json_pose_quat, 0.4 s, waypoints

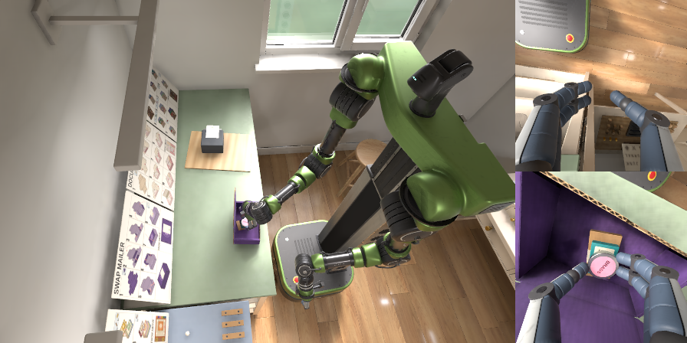R 462 -78 44, 10 2 -100, -37 93 -2, 37, tips 0 -26 145, 12 29 145, -12 29 147. L 264 294 -29, -4 8 -100, -1 100 9, 26, tips 0 22 145, 12 -21 147, -12 -21 146. Base. Camera 591 453 1387, -15 -51 -85, -98 18 6
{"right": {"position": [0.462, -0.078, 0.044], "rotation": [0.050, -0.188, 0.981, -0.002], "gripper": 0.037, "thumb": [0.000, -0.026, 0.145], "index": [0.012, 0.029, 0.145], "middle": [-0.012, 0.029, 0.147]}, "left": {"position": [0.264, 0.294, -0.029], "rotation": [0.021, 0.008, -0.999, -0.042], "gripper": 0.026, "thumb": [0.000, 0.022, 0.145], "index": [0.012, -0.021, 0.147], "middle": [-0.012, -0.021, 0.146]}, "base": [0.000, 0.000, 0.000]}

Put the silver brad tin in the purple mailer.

{"right": {"position": [0.462, -0.078, 0.042], "rotation": [0.051, -0.188, 0.981, -0.001], "index": [0.012, 0.030, 0.146]}, "left": {"rotation": [0.021, 0.008, -0.999, -0.043], "index": [0.012, -0.022, 0.147], "middle": [-0.012, -0.022, 0.147]}}
